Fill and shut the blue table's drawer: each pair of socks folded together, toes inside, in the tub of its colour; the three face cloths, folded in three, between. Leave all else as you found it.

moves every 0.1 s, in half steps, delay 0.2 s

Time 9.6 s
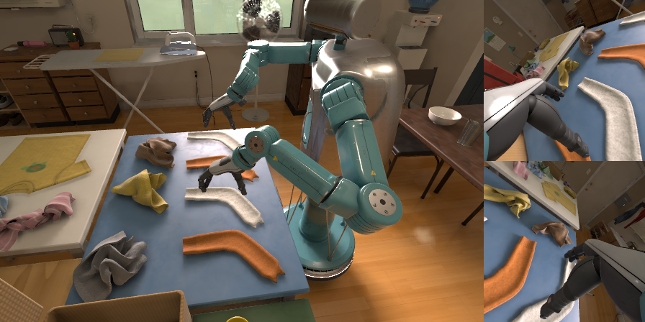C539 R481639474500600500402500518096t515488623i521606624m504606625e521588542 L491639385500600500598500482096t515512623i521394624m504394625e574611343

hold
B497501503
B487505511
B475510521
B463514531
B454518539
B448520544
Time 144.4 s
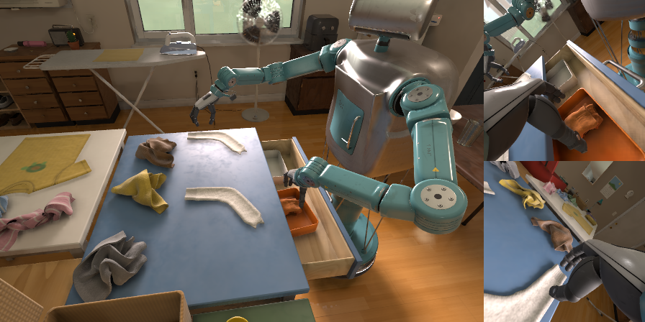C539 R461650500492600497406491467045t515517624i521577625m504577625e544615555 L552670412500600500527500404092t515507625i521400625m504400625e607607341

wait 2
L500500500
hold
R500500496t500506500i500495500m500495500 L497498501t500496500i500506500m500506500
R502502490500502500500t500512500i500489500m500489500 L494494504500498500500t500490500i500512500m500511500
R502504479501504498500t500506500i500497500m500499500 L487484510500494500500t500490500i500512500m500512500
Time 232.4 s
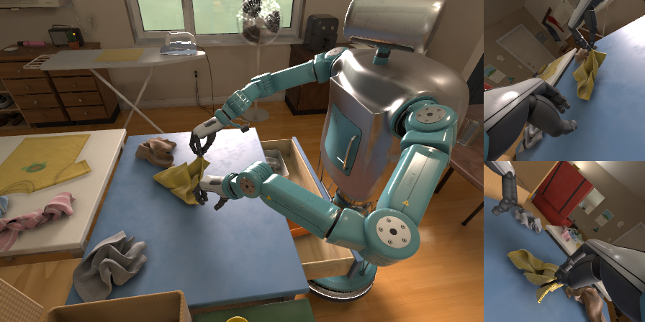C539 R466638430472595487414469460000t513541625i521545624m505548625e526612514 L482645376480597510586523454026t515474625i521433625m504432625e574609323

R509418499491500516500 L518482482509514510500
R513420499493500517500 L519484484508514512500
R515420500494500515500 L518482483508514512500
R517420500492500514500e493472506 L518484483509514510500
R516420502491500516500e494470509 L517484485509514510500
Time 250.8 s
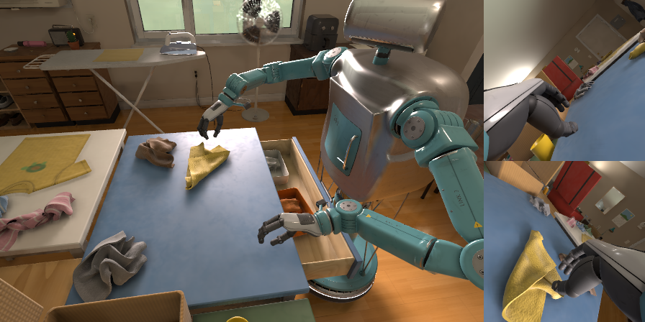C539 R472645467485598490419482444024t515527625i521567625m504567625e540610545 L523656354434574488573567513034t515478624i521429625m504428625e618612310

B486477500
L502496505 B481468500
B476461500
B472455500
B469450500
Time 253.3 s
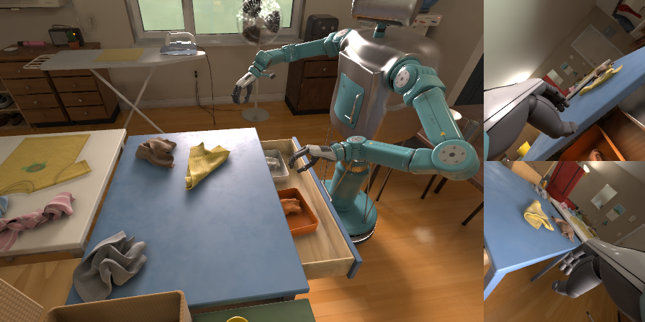C539 R503645544485598490419482444024t515527625i521567625m504567625e570610622 L555655431434574488573568512034t515478624i521429625m504428625e648611387

L580504504498500514500
L580504504498500514500
L578506504497500512500
L578510504498500510500
L583520503498500510500
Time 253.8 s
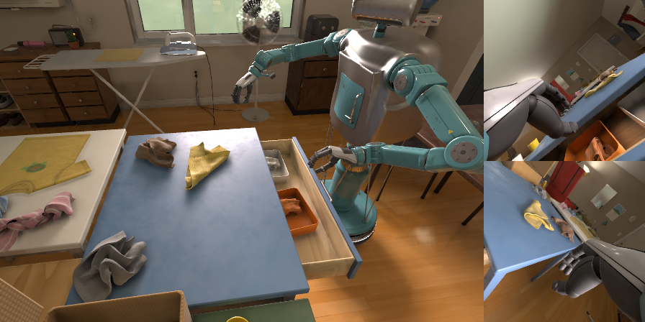C539 R503645544485598490419482444024t515527625i521567625m504567625e570610622 L574656431426566487565575511034t515478624i521429625m504428625e656606386

L583530503498500510500
L573540506499500508500
L559546504499500508500
L540554503
L524562503
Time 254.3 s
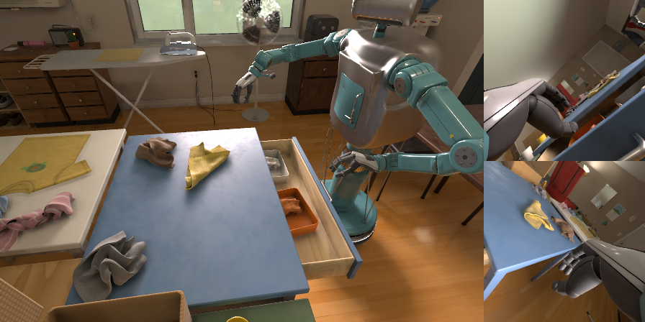C539 R503645544485598490419482444024t515527625i521567625m504567625e570610622 L594663432420559486558581510034t515478624i521429625m504428625e662608387

L516572502e505550526
L512578503e501554529
L504564500
L502542501
L500518500
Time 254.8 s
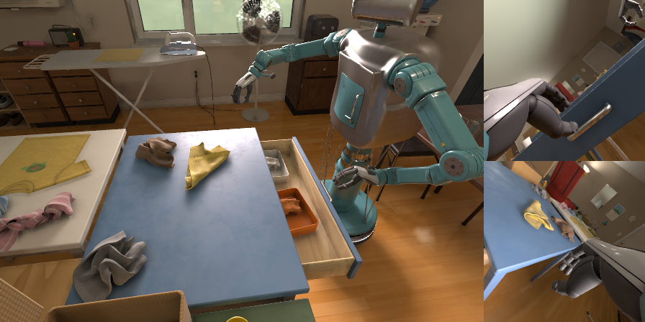C539 R503646544485598490419482444024t515527625i521567625m504567625e570610622 L600681433419557486556582510034t515478624i521429625m504428625e665620394

L500506500
hold
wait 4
L499498497
hold
L500500500
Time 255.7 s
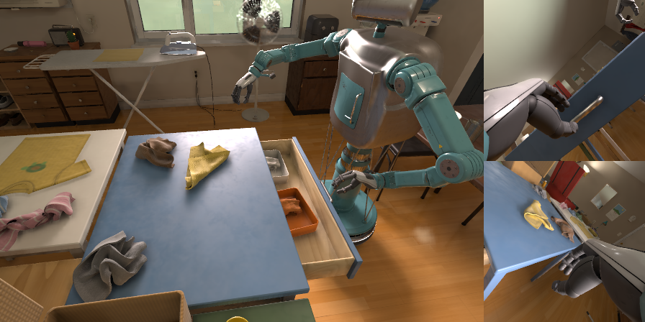C539 R503645544485598490419482444024t515527625i521567625m504567625e570610622 L600685433419558486557582510034t515478624i521429625m504428625e665624396

hold
hold
L496502500
L490506498
L480514496
L471520497
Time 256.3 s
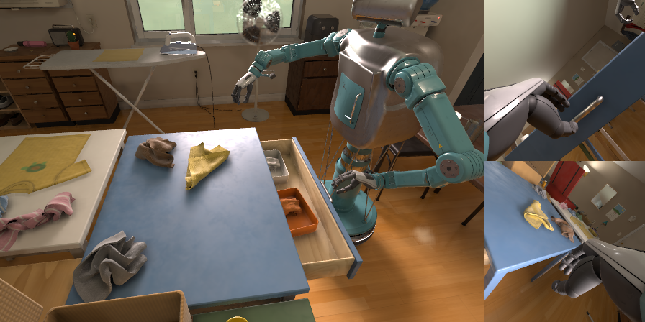C539 R503645544485598490419482444024t515527625i521567625m504567625e570610622 L599685433419558486557582510034t515478624i521429625m504428625e665624396

L467522495
L469520496
L477514497
L486510498
hold
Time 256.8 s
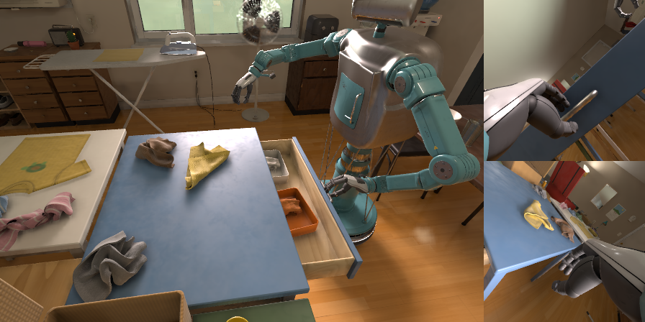C539 R503645544485598490419482444024t515527625i521567625m504567625e570610622 L592690432419557486557582510034t515478624i521429625m504428625e662627398

hold
hold
Lt500494500i500504500m500505500
hold
Lt500494500i500504500m500505500
Lt500495500i500504500m500505500
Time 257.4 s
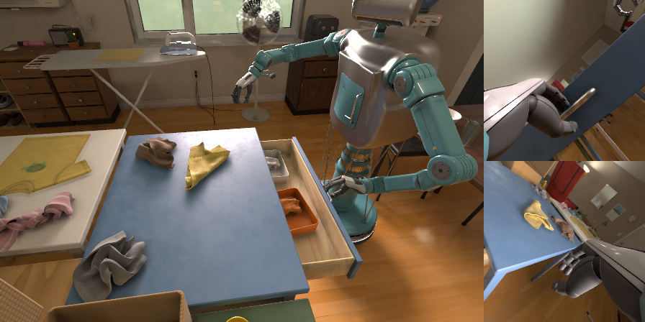C539 R503645544485598490419482444024t515527625i521567625m504567625e570610622 L591691432419558486557582510029t515475625i521431625m504431625e662628398

Lt500496500i500504500m500505500
Lt500496500i500504500m500505500
Lt500495500i500504500m500505500
Lt500495500i500505500m500505500
Lt500495500i500505500m500506500
